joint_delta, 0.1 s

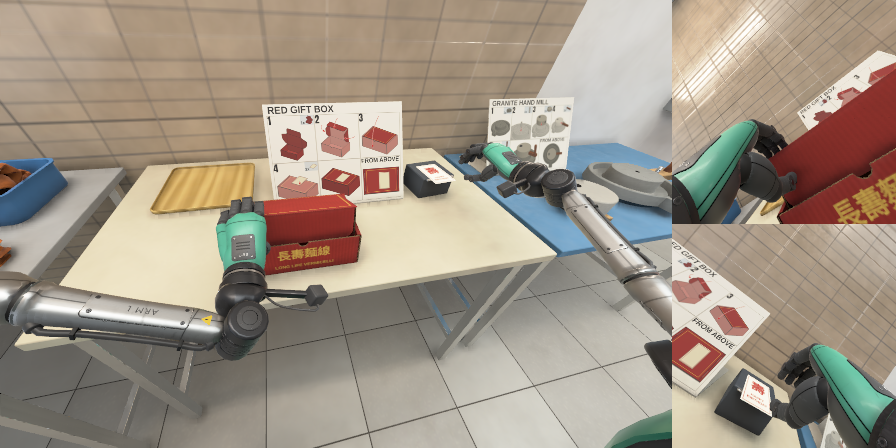R joints 33 56 -6 73 100 -25 -46, 676 -507 154, 70 9 -71, 70 8 71, 30, tips 15 24 124, 21 69 125, 4 69 125, -12 70 122, -27 72 109. L joints 102 30 -123 122 -18 -97 117, 542 45 141, 84 1 -54, -54 1 -84, 34, tips 15 -29 124, 21 -79 125, 4 -76 126, -12 -82 122, -27 -74 109. Torso joints 211. Base. Head -12 32. Camera 159 -19 468, 73 -18 -66, -21 -98 3

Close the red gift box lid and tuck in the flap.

R501500499499500500500499t500500500i500500500m500500500r500500500l500499500 L506514519517548524482509t500510501i500500500m500499500r500502500l499495500 B500500500
